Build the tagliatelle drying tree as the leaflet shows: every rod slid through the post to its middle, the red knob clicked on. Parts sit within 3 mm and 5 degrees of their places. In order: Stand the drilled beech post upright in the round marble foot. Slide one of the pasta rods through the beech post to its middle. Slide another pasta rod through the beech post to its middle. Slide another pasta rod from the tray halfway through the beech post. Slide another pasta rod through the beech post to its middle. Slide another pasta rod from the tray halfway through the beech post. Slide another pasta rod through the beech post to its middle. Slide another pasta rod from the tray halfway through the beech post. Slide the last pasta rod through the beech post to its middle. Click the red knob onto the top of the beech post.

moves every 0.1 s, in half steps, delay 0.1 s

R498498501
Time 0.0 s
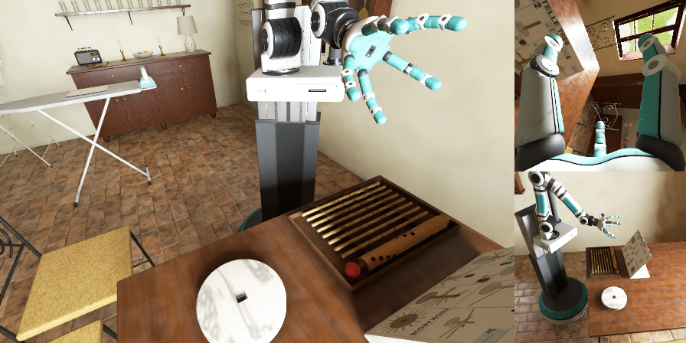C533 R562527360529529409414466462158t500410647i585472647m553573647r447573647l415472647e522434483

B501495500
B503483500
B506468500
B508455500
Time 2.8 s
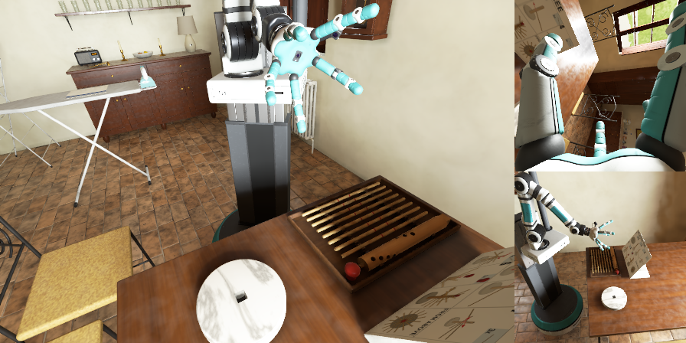C533 R528527362529530409415465461158t500410647i613463629m553573647r447573647l387463629e488434485

R505504497499496510500
R508506495500494514500
R510506493499492517500
R512506492500492519500
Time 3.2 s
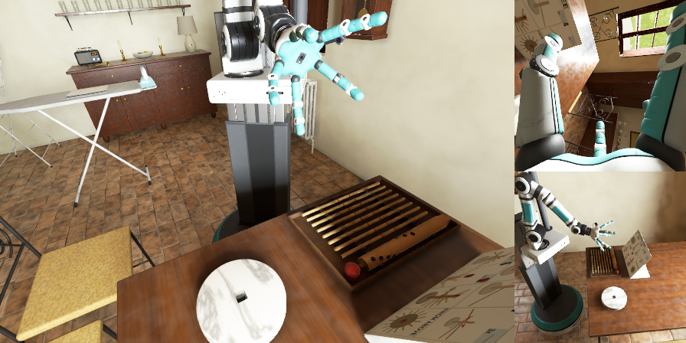C533 R530529361530533410421456458158t500410647i613463629m553573647r447573647l387463629e489434483

R513508491500490522500
R515510490499488524500
R517512489500486526500
R520512490500486529500
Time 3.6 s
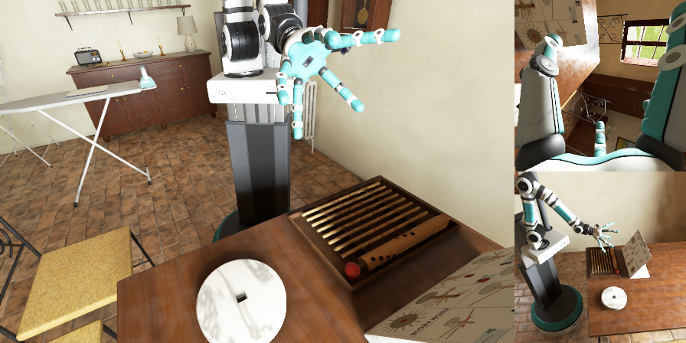C533 R533531358531538413434443452158t500410647i613463629m553573647r447573647l387463629e490434480

R520514490499484532500
R521516489500482533500
R524518489499480534500
R526518488498476537500
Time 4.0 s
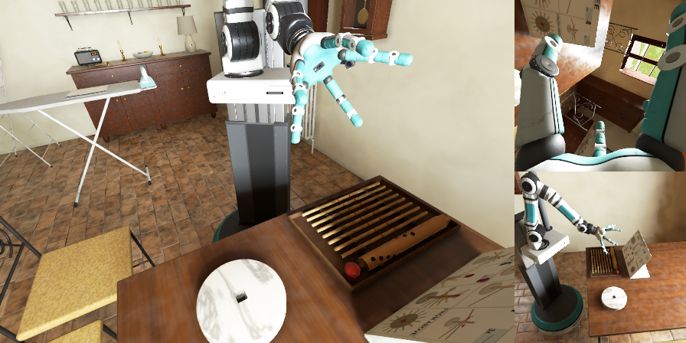C533 R539536355532545417457429445158t500410647i613463629m553573647r447573647l387463629e492435475

R527520490499474539500
R527520490499474539500
R530520490497472540500
R532522491497470540500
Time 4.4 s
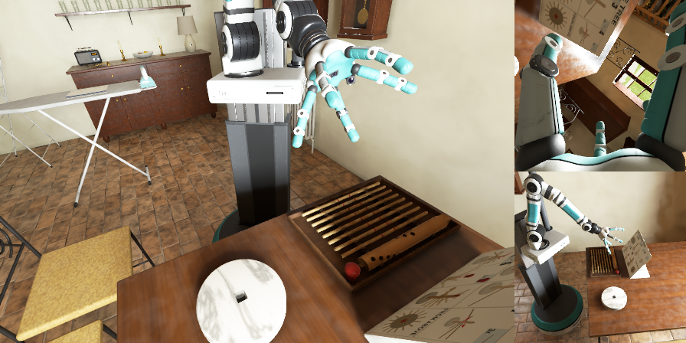C533 R545541353533554422491420441158t500410647i613463629m553573647r447573647l387463629e495436469

R532524491498468542500
R533524493497466543500
R534524494497462543500
R534526497498460544500
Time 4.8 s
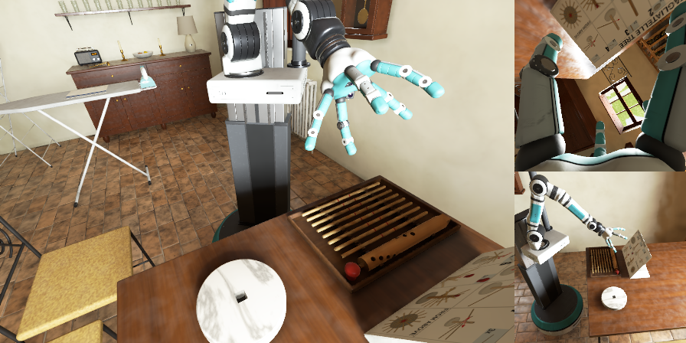C533 R552546351533562429527421444158t500410647i613463629m553573647r447573647l387463629e498438465

R534526497497460543500
R535526499497458543500
R535526499497456543500
R536526500496454541500
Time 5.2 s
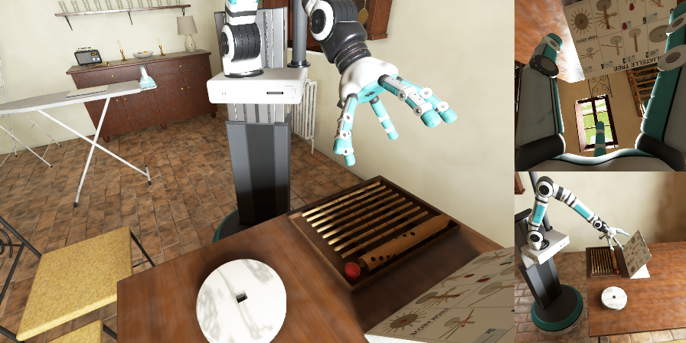C533 R561553350532572439570438464158t500410647i613463629m553573647r447573647l387463629e504442457

R535528503497452540500
R535528506499450539500
R536526508498448537500
R534526509498448537500
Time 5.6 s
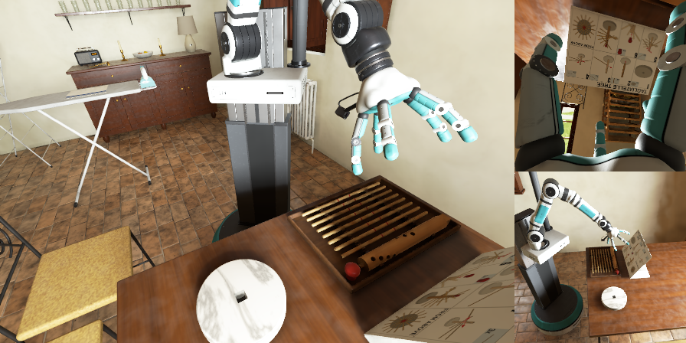C533 R569560351530581449593463496158t500410647i613463629m553573647r447573647l387463629e509446452

R533526510498448537500
R533526510499448534500
R531524511499446532500
R529524512500446529500
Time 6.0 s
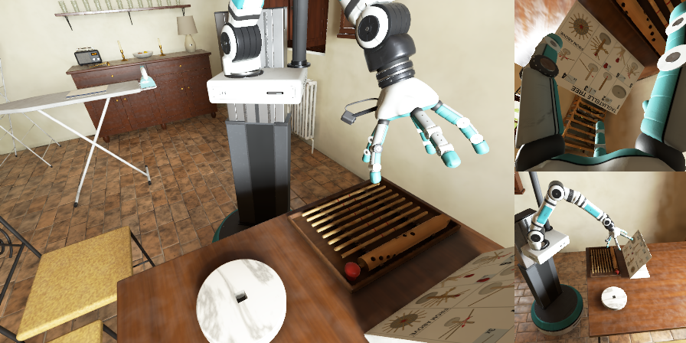C533 R576567353526588460593488534158t500410647i613463629m553573647r447573647l387463629e515450447

R529524515500446529500
R530524516500446529500
R527522516500448526500
R525520517501448523500
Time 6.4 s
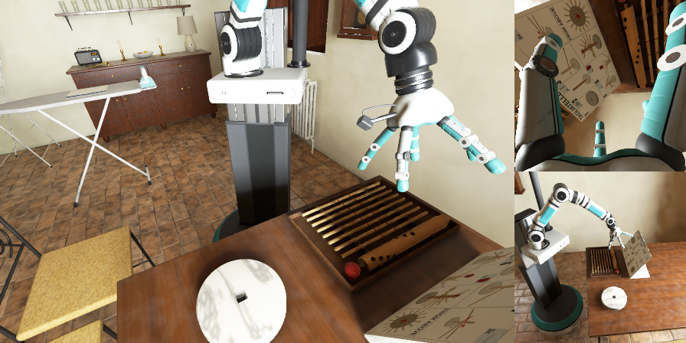C533 R582572356522592468576504565158t500410647i613463629m553573647r447573647l387463629e519454444

R524520518503448522500
R522520519504450521500
R522518519503452519500
R519518519504454517500
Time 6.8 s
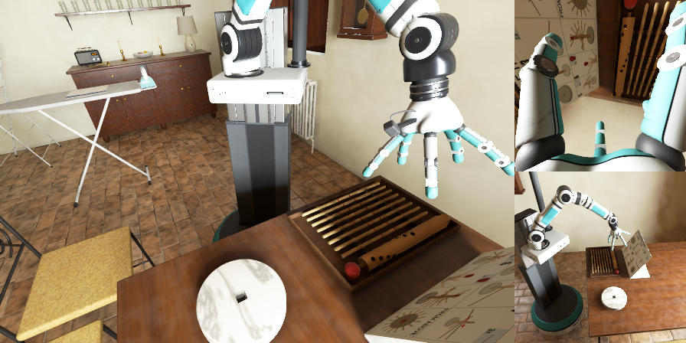C533 R588577360515596479541514590158t500410647i613463629m553573647r447573647l387463629e525460440

R516516518503454515500
R516514518504456514500
R516514518504460514500
R515512516505462511500
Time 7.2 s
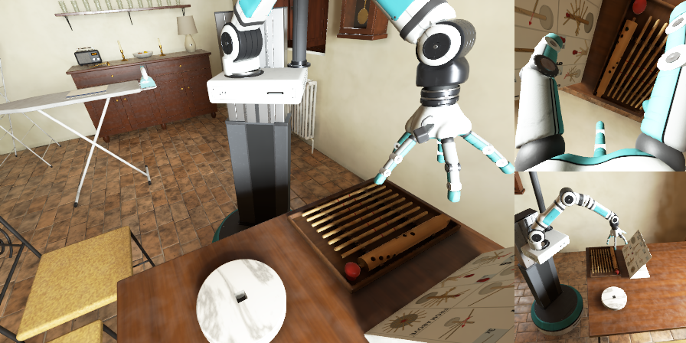C533 R591581363510598486508513599158t500410647i613463629m553573647r447573647l387463629e529464439

R513512516504464509500
R511510517504466509500
R511508517505468508500
R509506513504472507500
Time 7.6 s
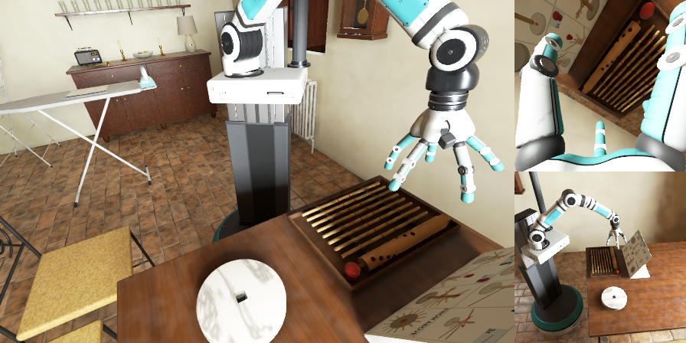C533 R594584366506599492481509598158t500410647i613463629m553573647r447573647l387463629e533468437

R506508513503476505500
R506506513503478505500
R505504511503480505500
R504504509502484503500
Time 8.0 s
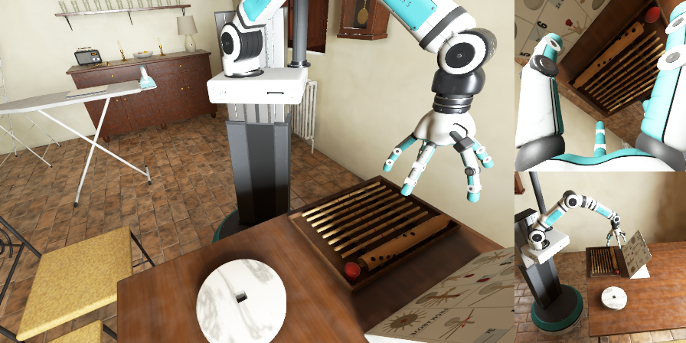C533 R596586369503600495464506593158t500410647i613463629m553573647r447573647l387463629e535470437

R503502508502486503500
R503500508501490502500
R502500506501494502500
hold
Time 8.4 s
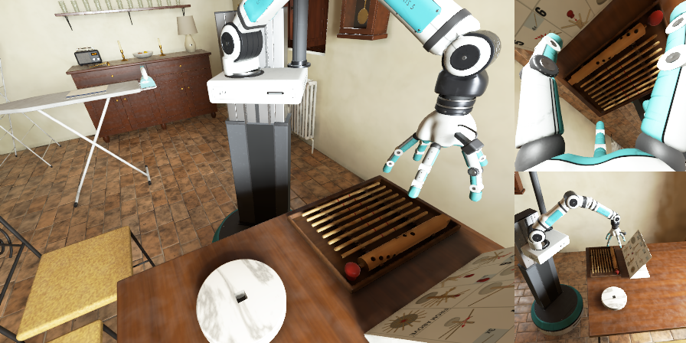C533 R597587370501600497456504590158t500410647i613463629m553573647r447573647l387463629e536471437

hold
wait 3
R498494504
hold
R498496504
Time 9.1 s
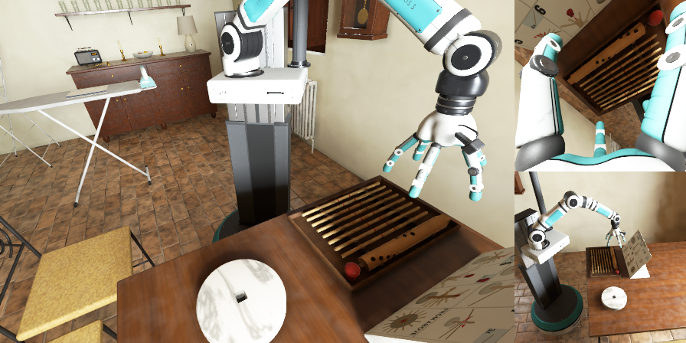C533 R596586370501600497456503590158t500410647i613463629m553573647r447573647l387463629e536471437

hold
hold
R498514504500498500500t500502500m499498500r501498500
R498530504t500506500m497496500r503495500
R499534503t500509500m495493500r505493500
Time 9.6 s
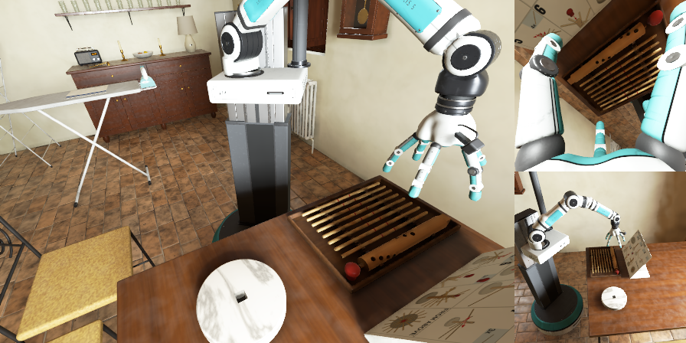C533 R596588370501600497456503590158t500411647i613463629m552572647r448572647l387463629e536473436

R499528503499500498500t500510500m494492500r506492500
R499514503t500510500m494491500r506492500
R497504502t500507500m494491500r506492500
Rt500506500m494491500r506491500
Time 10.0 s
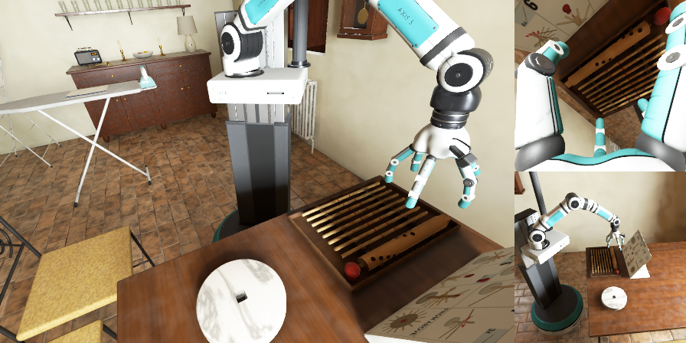C533 R597594370502600497456504590136t500424647i613463629m545562647r455562647l387463629e537475435

Rt500505500m493491500r507491500
Rt500506500m493491500r507491500
Rt500507500m493491500r507491500
Rt500508500m493491500r506491500
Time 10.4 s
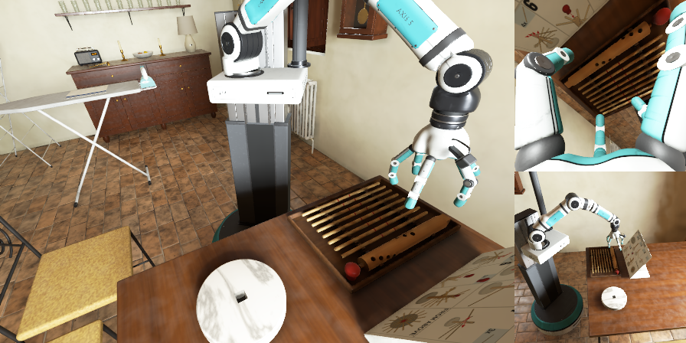C533 R596594370502600497456504590114t500431647i613463629m537551647r463551647l387463629e537475435

Rt500508500m493491500r507491500
R499500503t500508500m493491500r507491500
R499510503t500508500m493491500r507490500e503518498
R499524503t500508500m493490500r507490500e502532499
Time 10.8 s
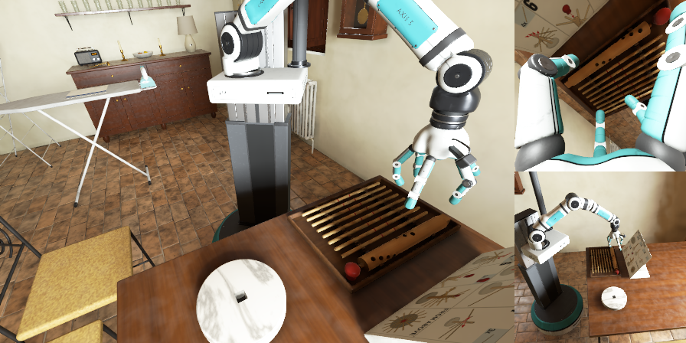C533 R597594370502600497456504590090t500441647i613463629m529540647r471541647l387463629e537476435

R498538504t500509500m493490500r507490500e502544499
R498546501t500510500m496494500r504494500e503550498
R498550501t500511500m497495500r504495500e504552495
R497544502t500511500m498496500r503496500e503548498
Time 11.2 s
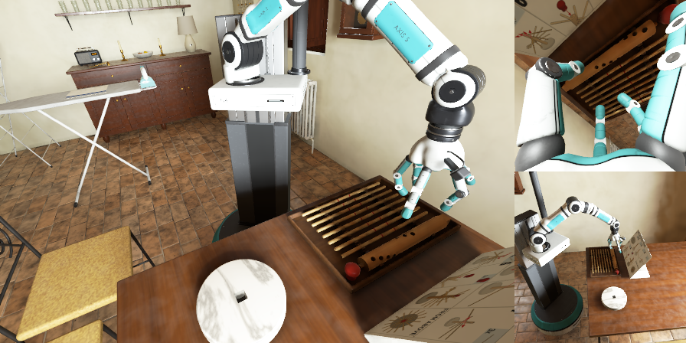C533 R597604370502600497456504590067t500452647i613463629m522531647r478531647l387463629e538485435

R498540504t500511500e502546499
R499538503t500505499i500500501m497496499r503496499l500500501e502546499
R499540503t500511496i497501503m493491496r506491496l503501503e503548498
R499540503t500503500i500500501m499500500r500500499l500500501e503548498
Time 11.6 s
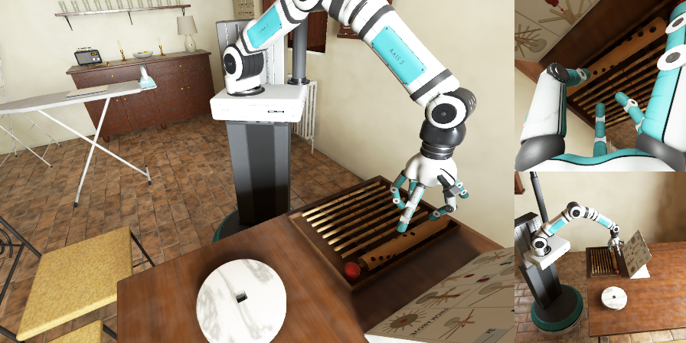C533 R597613370502600497456504590052t500463647i613463629m520527647r481527647l387463629e538495435

R497540502m501502501r498502501e502546499
R498538501e502546499
R498538501e502546499
R499532503i502500498m501501500l498500498e500542500
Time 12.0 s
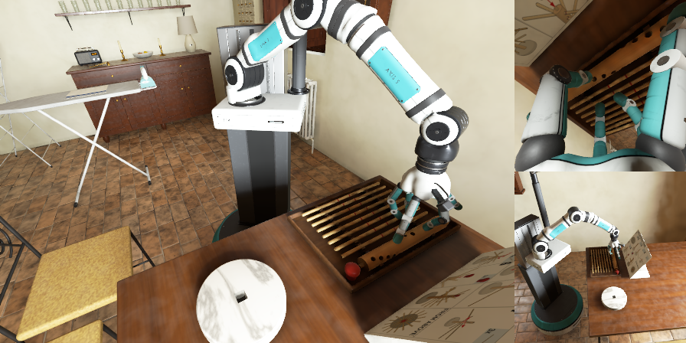C533 R596622370502600497456504590051t500466647i611464631m519526647r480527647l389464631e538504435

R498520504r500501500e498532501
hold
Ri503499497l497499497
hold
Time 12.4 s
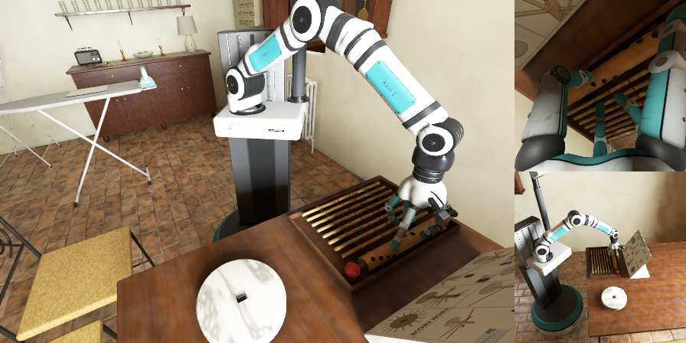C533 R596626370502600497456504590052t500466647i611464631m520527647r480527647l389464631e537507435

hold
Ri502499498l498499498
R499502503t500503500i501499499m499498500r501498500l499499499
R501518504t500502499m499499499r501498499
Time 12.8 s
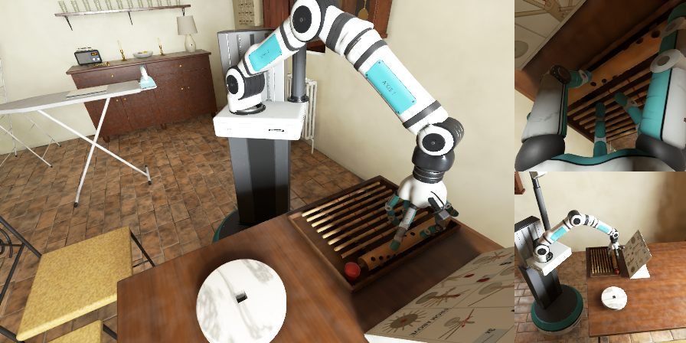C533 R596627370502600497456504590051t500467647i613464630m520527647r480527647l387464630e537507435

R501534504t500506498i499500501m497495498r503495498l501500501
R501538504t500502500i500500499m499499500r501499500l500500499
R502534503502500499500t500502500m499499500r501499500
R501530502t500507497i498501501m496495498r504495498l502501501
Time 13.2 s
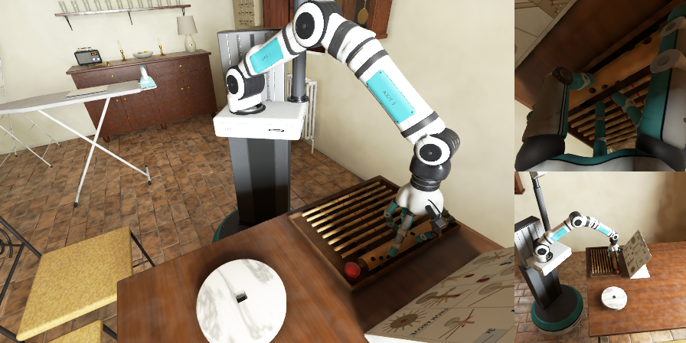C533 R597635371502600497456503590045t500470646i611464631m518525646r482525646l389464631e539512433

R500528500t500500501i502499498m500500501r500500501l498499498
R498526501t500502500i503499497m499499500r501498500l497499497
R499520503t500504499i502500498m498497499r502497499l498500498
R499512503t500498501i504499496m501501501r500501501l496499496
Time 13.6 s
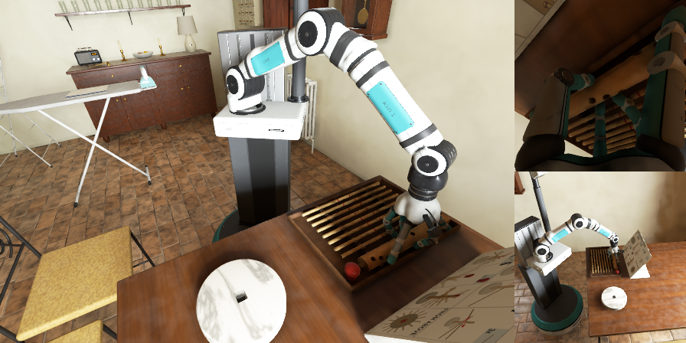C533 R597640370502600498456503590040t500473646i609465633m516523646r483523646l391465633e540516432

Ri503499498r499501501l497499498
Rt500496502i505498495l495498495
Rt500500501m499498499r501497499
Rt500506498i499500501m495493497r505492497l501500501
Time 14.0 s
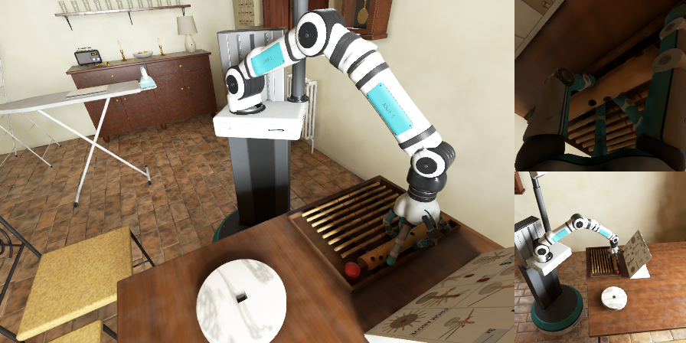C533 R597640370502600497456503590041t500473646i611464630m517524647r483524647l389464630e540516432

Rt500512494i494502505m492489494r508488494l506502505
Rt500514493i494502505m492488493r508488493l506502505
Ri494502505m494488494r507488494l506502505
Ri494502505m495488495r505488495l506502505
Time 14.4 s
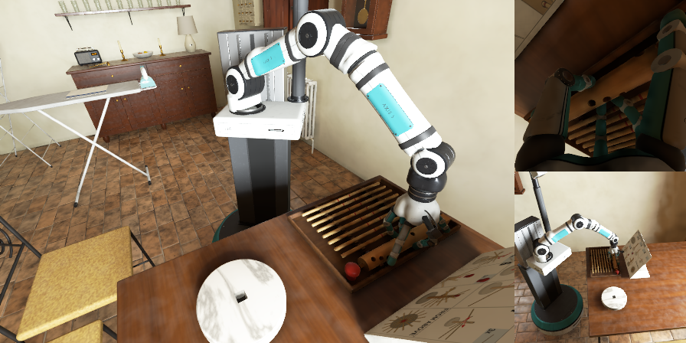C533 R597641370502600497456504590036t500475645i606465635m514522645r486522645l394465635e541516432

R498498504i494502504l506502504
R498488504i494502504m496488496l506502504
R497476502i494502504r504488495l506502504
R498464501t500515493i493502504l507502504
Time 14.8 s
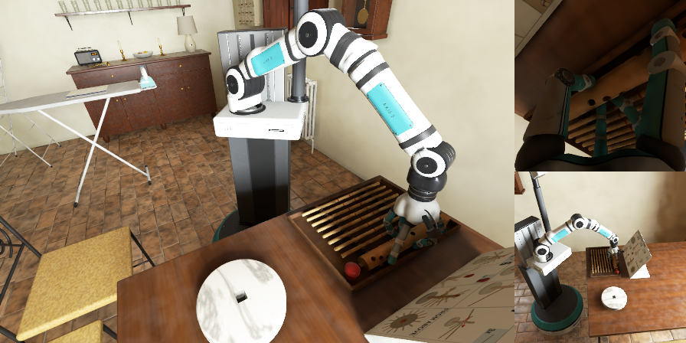C533 R597639371502600498456503590036t500474645i599468640m514522646r486522646l401468640e540514432

R498456501
R499446503
R499436503i496502502m497489495r503488495l504502502
R498426501
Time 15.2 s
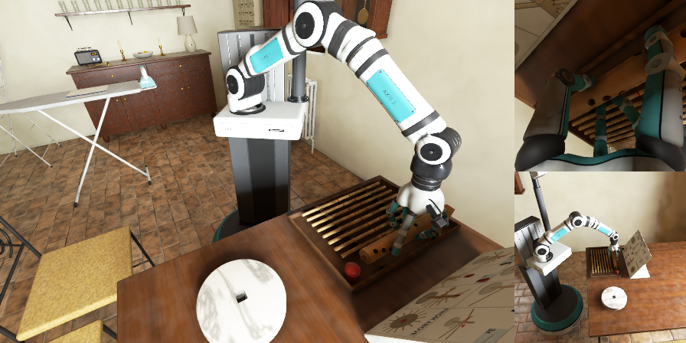C533 R597628371502600497456503590036t500474646i593470643m514522646r486522646l407470643e538509435

R498424501i496501502m497488495l504501502
R498430501
R499440503
R499454503
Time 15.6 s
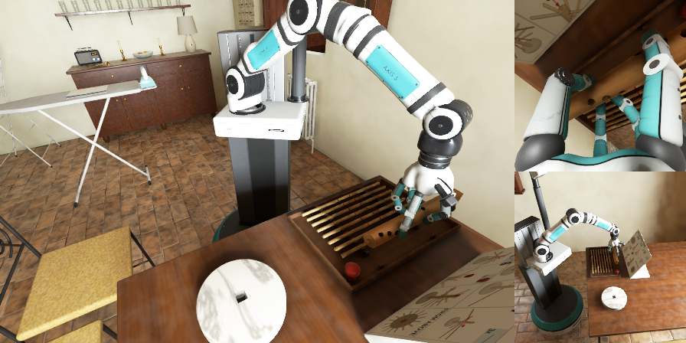C533 R597614370502600497456503590036t500473646i590470645m514521646r486521646l410470645e535502438

R497468502
R498482501t500516492m498488495r502488495
hold
R499496503
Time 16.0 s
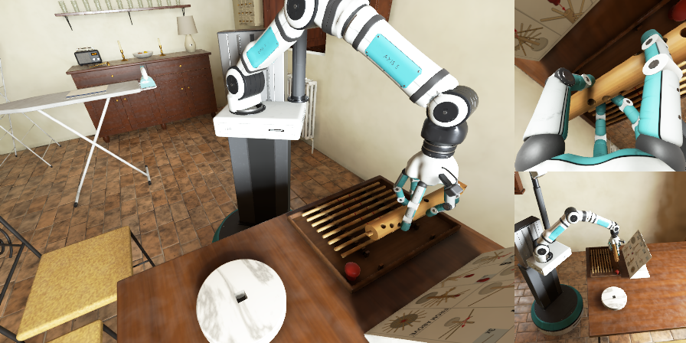C533 R597610370502600498456503590036t500473646i589470645m514521646r486521646l411470645e534500439

hold
hold
Rm499488495r502488495 B498493500
B495482500
B492469500
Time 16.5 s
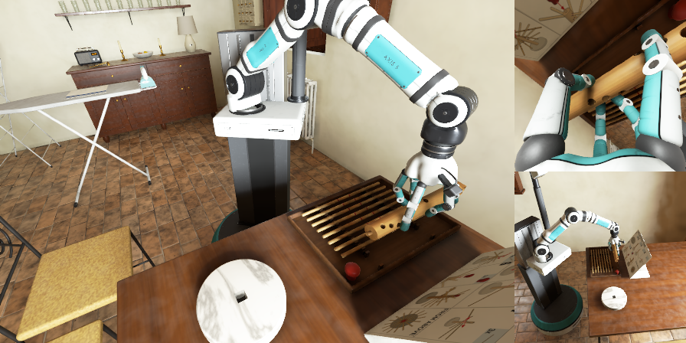C533 R595611372502600498456503590036t500473646i589470645m514521646r486521646l411470645e531500441

B490458499
Ri500501500m500488496r501488496 B487449499
B486443499
B485439499
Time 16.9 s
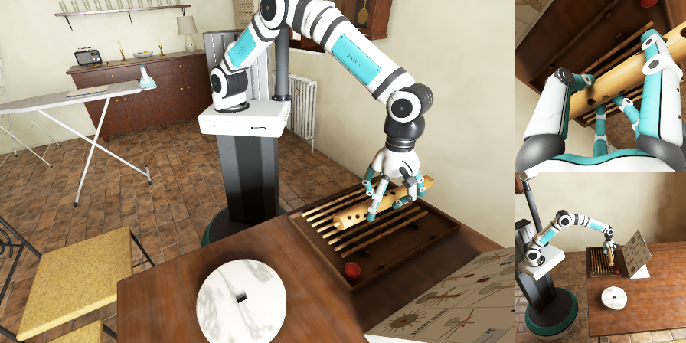C533 R575610382502600498456503590036t500473646i589471645m515521646r486521646l411470645e511500450

B485438499
B485439499
B486443499
Rt500517491m500487495r500487495 B487449500
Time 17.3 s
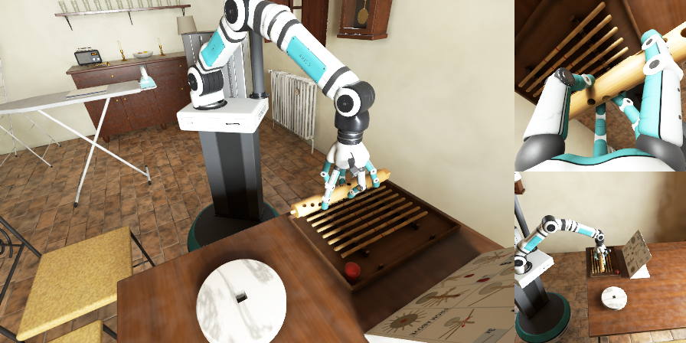C533 R550610394502600498456503590036t500473646i589471645m515521646r486521646l411470645e488500462

B489458500
B492469499
B495481499
hold
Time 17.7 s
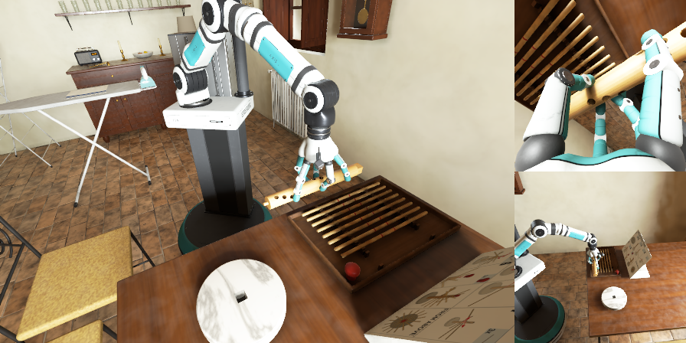C533 R537610401502600498456503590036t500473646i589471645m515521646r485521646l411470645e475501469

hold
R498496501500502500500 B500500500
R492488498502508496500m501487495r500487495l500501500
R487478494505516492500
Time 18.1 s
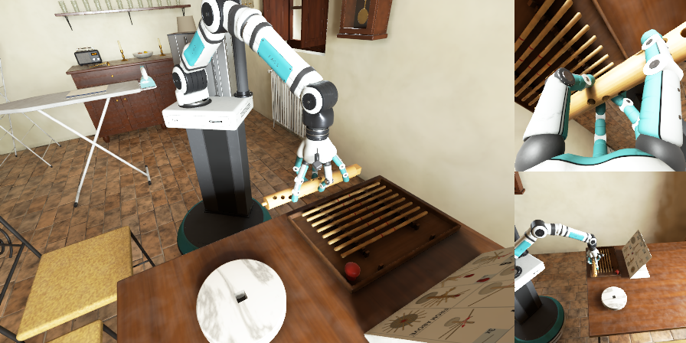C533 R537610400503600498459503591036t500473646i589471645m515521646r485521646l411470645e474500469

R484470487508526487500
R484466482511532483500
R479460478513540480500
R474458479515546479500
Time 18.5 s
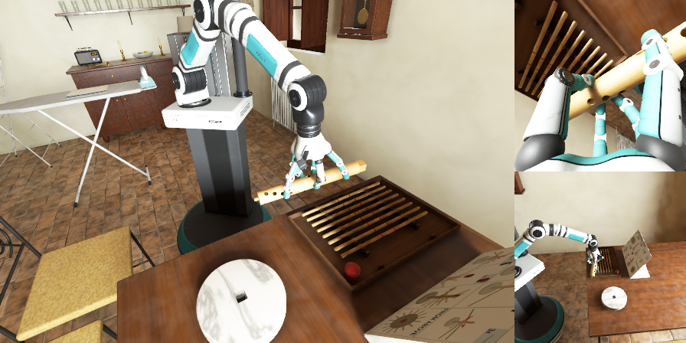C533 R534603397515599504481499598036t500473646i589471645m515521646r485521646l411471645e468497468

R472456475516548477500
R474456474518550476500m502487496r499487496
R473458473520550475500
R473460473521548477500
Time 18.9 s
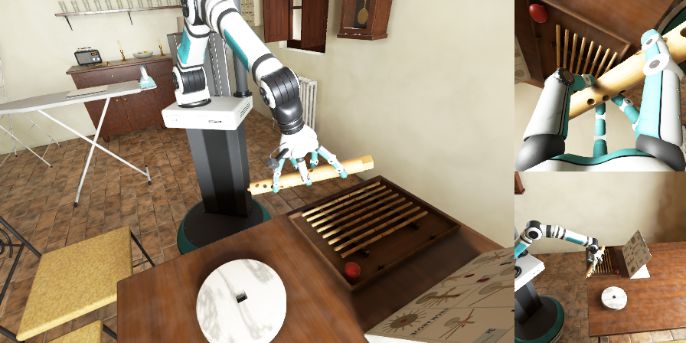C533 R529595391534594508517486598036t500473646i589471645m515521646r485521646l411471645e460494466

R474462474522546476500
R474464474522546476500
R471466474524546475500
R472468475525546476500
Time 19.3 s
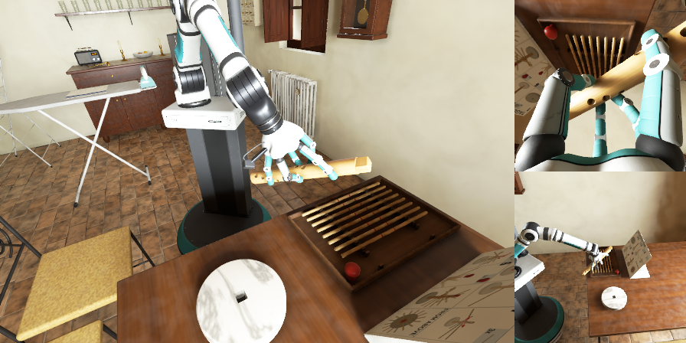C533 R524587384553584508544464582036t500473646i589471645m515521646r485521646l411471645e453492464

R472470475525546476500
R474470474527544475500
R471474474529542474500
R471476474529542474500
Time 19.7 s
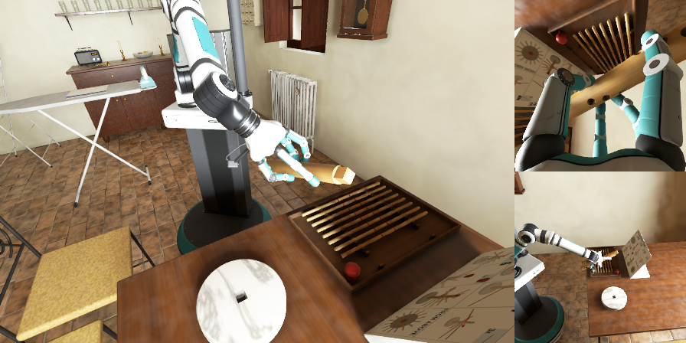C533 R519581378569572504559440554036t500473646i589471645m515521646r485521646l411471645e446491463

R474478474529542474500r498487496
R474480474529542474500
R472482475530540473500
R472484475532540472500
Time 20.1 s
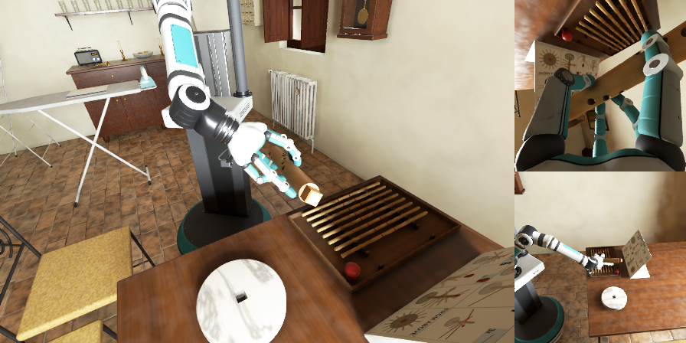C533 R514577372582557495557420520036t500473646i589470645m515521646r485521646l411471645e441491462

R472486475532540472500
R474488474531538470500
R473488473531538470500
R474492474533536469500
